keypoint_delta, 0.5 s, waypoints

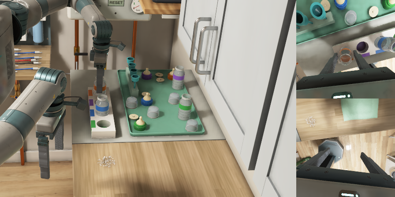R -212 869 1095, 0 100 0, -12 0 -99, 128. L -129 983 1757, 0 100 0, 0 0 -100, 65. Base. Camera 1052, 4 51 86, 100 -8 0

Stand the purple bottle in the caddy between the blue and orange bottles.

R500500500 L547443512504500499496500499 B500500500
